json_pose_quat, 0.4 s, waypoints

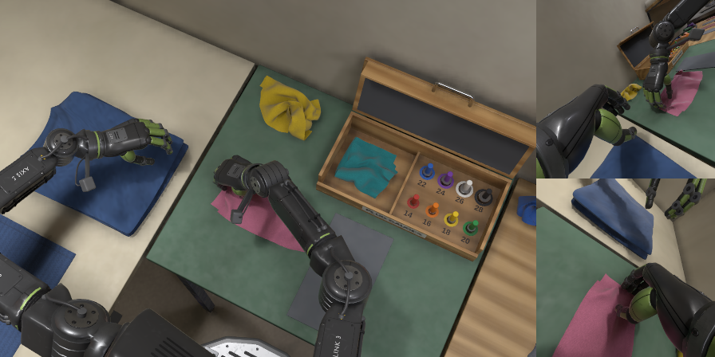R 488 199 865, 1 -1 -100, 11 99 -1, 33, tips 15 23 124, 21 71 126, 4 71 125, -12 71 121, -27 73 109. L 457 364 983, 22 -39 -89, -73 54 -42, 36, tips 15 -21 124, 21 -72 126, 4 -72 125, -12 -73 121, -28 -75 109. Base. Camera 84 -174 2371, 29 19 -94, 45 -89 -4
{"right": {"position": [0.488, 0.199, 0.865], "rotation": [0.003, 0.053, 0.999, -0.005], "gripper": 0.033, "thumb": [0.015, 0.023, 0.124], "index": [0.021, 0.071, 0.126], "middle": [0.004, 0.071, 0.125], "ring": [-0.012, 0.071, 0.121], "little": [-0.027, 0.073, 0.109]}, "left": {"position": [0.457, 0.364, 0.983], "rotation": [0.018, -0.423, 0.877, -0.229], "gripper": 0.036, "thumb": [0.015, -0.021, 0.124], "index": [0.021, -0.072, 0.126], "middle": [0.004, -0.072, 0.125], "ring": [-0.012, -0.073, 0.121], "little": [-0.028, -0.075, 0.109]}, "base": [0.000, 0.000, 0.000]}

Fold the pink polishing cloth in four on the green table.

{"right": {"position": [0.489, 0.198, 0.856], "index": [0.021, 0.071, 0.125], "ring": [-0.013, 0.071, 0.121]}, "left": {"position": [0.456, 0.364, 0.983], "thumb": [0.015, -0.021, 0.125], "middle": [0.004, -0.073, 0.126]}}
